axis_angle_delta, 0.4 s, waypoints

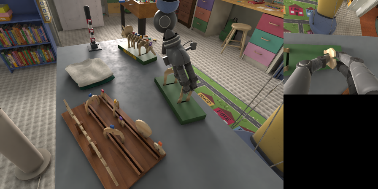R 628 -105 110, -36 32 -88, -1 94 34, 0, tips 0 -11 175, 15 11 178, -15 10 178. Camera 913 324 500, -17 -72 -67, -98 21 2

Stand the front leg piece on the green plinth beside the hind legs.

position: 0.1 0.0 -0.4; rotation: -0.31 0.95 -0.03 1.1; thumb: 0.0 2.0 -1.0; index: 0.0 -1.9 -0.9; middle: 0.0 -1.9 -0.9
